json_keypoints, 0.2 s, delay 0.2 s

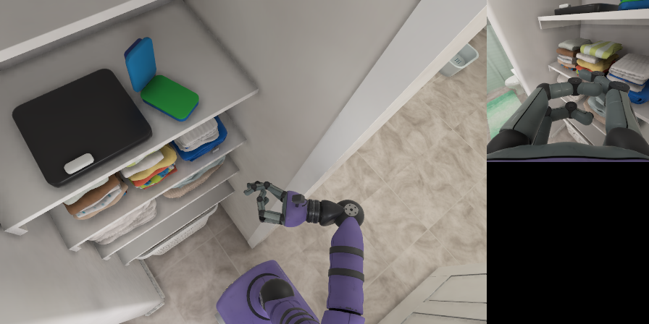R 318 -33 1450, 69 71 -18, 72 -70 -2, 0, tips 18 29 105, 18 25 146, -18 57 147, -18 22 97. Camera 201 160 2215, 26 -30 -92, -59 -80 9
{"arm": {"points": [235.4, -117.5, 1471.6, 310.4, -25.7, 1450.4, 324.7, -39.7, 1450.1], "thumb": [18.4, 29.3, 104.7], "index": [18.4, 24.5, 146.4], "middle": [-18.4, 57.4, 146.6], "ring": [-18.4, 21.5, 97.3]}}

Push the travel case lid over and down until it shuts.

{"arm": {"points": [267.2, -107.2, 1527.2, 353.6, -25.8, 1507.3, 366.2, -40.2, 1512.9], "thumb": [18.4, 29.1, 104.2], "index": [18.4, 24.2, 146.2], "middle": [-18.4, 57.3, 146.5], "ring": [-18.4, 21.6, 98.1]}}
